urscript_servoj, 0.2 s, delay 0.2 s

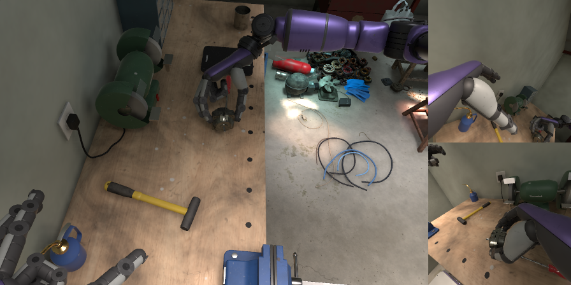R joints -12 59 10 89 113 -62 -16, 587 -619 72, -11 70 -71, 99 16 0, 73, tips 25 35 217, 41 133 219, 11 134 219, -17 75 98, -39 73 89. L joints 42 16 -25 94 80 -52 27, 810 -40 416, -19 -92 -35, -92 29 -27, 168, tips 26 19 216, 41 -182 218, 11 -183 219, -17 -70 116, -37 -69 104. Torso joints 616. Camera 588 149 981, 2 -58 -81, -100 -8 3
servoj([-0.2041, 1.0312, 0.1826, 1.5496, 1.9749, -1.0752, -0.2814]) # right
rq_move(144) # right
set_thumb([0.025, 0.035, 0.217]) # right
set_index([0.041, 0.133, 0.219]) # right
set_middle([0.011, 0.134, 0.219]) # right
set_ring([-0.017, 0.075, 0.098]) # right
set_little([-0.039, 0.073, 0.089]) # right
servoj([0.7283, 0.2710, -0.4344, 1.6437, 1.4030, -0.9157, 0.4687]) # left
rq_move(0) # left
set_thumb([0.026, 0.019, 0.216]) # left
set_index([0.041, -0.182, 0.218]) # left
set_middle([0.011, -0.183, 0.219]) # left
set_ring([-0.017, -0.070, 0.116]) # left
set_little([-0.037, -0.069, 0.104]) # left
set_torso([0.616])

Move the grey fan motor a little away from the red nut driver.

servoj([-0.3217, 1.0383, 0.2388, 1.7534, 1.9111, -0.9650, -0.1294]) # right
rq_move(167) # right
set_thumb([0.030, 0.084, 0.203]) # right
set_index([0.039, 0.107, 0.214]) # right
set_middle([0.010, 0.110, 0.213]) # right
set_little([-0.038, 0.073, 0.089]) # right
servoj([0.7274, 0.2718, -0.4341, 1.6457, 1.4010, -0.9149, 0.4705]) # left
set_thumb([0.026, 0.018, 0.216]) # left
set_middle([0.010, -0.183, 0.219]) # left
set_little([-0.037, -0.068, 0.104]) # left
